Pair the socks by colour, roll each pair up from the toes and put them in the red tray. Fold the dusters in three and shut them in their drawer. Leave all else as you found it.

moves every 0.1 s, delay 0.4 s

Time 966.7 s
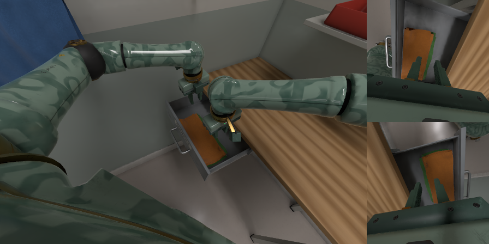C554 R531611314516598508411517457030e578533272 L511610357515599507589484543031e434548331 E526554

R502497499506494501500 L502498498505499499500
R505495499509491501500 L503496496507498499500
R507493499511490500503 L504493495508498498503
R508492498512489500500 L505492494509497497500
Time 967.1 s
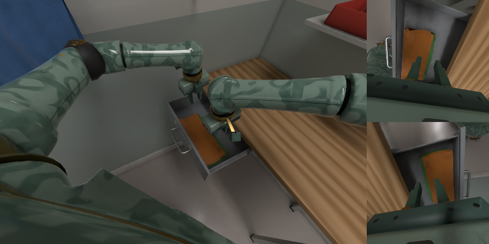C554 R531611314515598509412518456030e579533272 L511610357515598508589483543031e434548331 E526554

R509491498513488499500 L505491494510497496500
R510490498514488499500 L506490494511497495500
R510489498514488499500 L506490493511497494500
R510488499514489498500 L506490492511496494500
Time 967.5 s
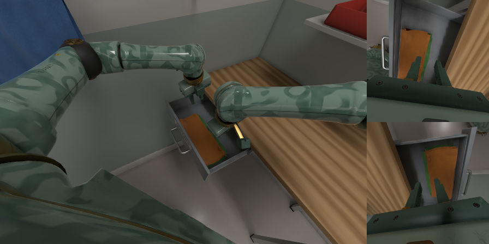C554 R534608314513596526419525447033e586532268 L512608355518596520587475544034e432547331 E526554

R511488499514489498503 L506489492510496493503
R511488499513489498500 L507489493510496493500
R511489498513489498500 L507490494511496493500
R511489498514489498500 L506490493511496493500
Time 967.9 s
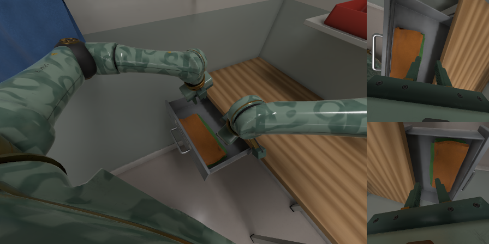C554 R538604314509588547430539441033e595531262 L515604353524590536582461543034e430547331 E526554

R511489498514489498504 L505490493511496493504
R512488499515491496500 L505489494512496492500
R513488499515493494500 L506489495512496490500
R513488499515496493500 L506489495512496488500
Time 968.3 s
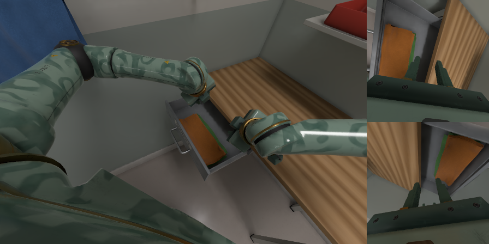C554 R543599313503576564441553439036e605533254 L517600350531581550574447540037e429549330 E526554

R513488498515498492503e508508489 L505488495512496487503
R512488498516499492500e506509491 L504488495512496487500
R512488499516499492500 L504487495512496487500
R512488499515499491500 L504487495513496487500
